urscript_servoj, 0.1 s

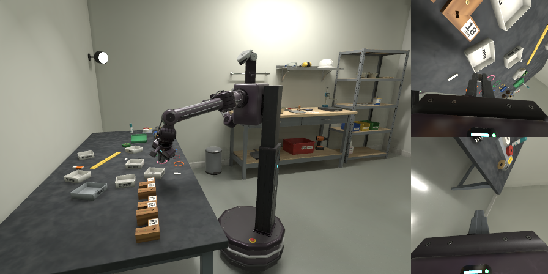R joints 39 -10 38 97 -46 -91 99, 651 -329 1049, 68 10 -73, 73 -3 68, 0. L joints 79 108 -96 63 -66 48 -41, 283 683 960, 52 -35 -78, 85 7 53, 9. Torso joints 744. Base. Camera -453 1518 1359, 48 -84 -25, -87 -49 0
servoj([0.6761, -0.1767, 0.6700, 1.6888, -0.8081, -1.5852, 1.7310]) # right
rq_move(255) # right
servoj([1.3706, 1.8905, -1.6700, 1.0959, -1.1456, 0.8410, -0.7109]) # left
rq_move(235) # left
set_torso([0.744])
set_base([0.000, 0.000, 0.0000])

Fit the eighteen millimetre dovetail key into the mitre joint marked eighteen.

servoj([1.4143, 1.8927, -1.6974, 1.0727, -1.1400, 0.8071, -0.5627]) # left
rq_move(255) # left
set_base([0.000, 0.000, 0.0006])
